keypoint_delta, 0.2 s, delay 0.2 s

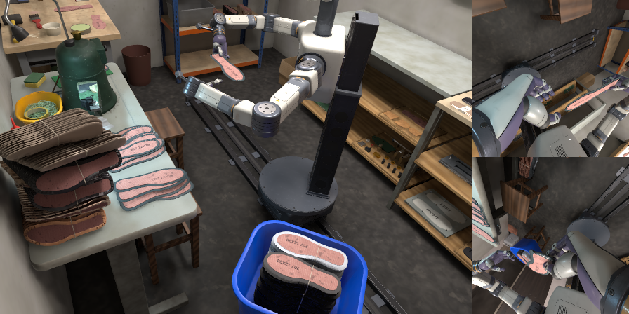R -29 787 1659, 24 -2 -97, -8 100 -4, 0, tips 15 36 124, 21 51 125, 4 51 125, -12 47 122, -28 49 109. L -28 788 1374, 60 -2 80, 17 -97 -15, 40, tips 15 -19 124, 21 -74 125, 4 -74 125, -13 -74 122, -28 -77 109. Base. Camera 1706, 4 65 76, 100 -6 0

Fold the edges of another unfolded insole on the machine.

R501500500499500499499500499t501513496i499492497m500497498r500500500l500500500 L500500500500504500501496499t500500500i500500500m500500500r500500500l500500500 B491510606
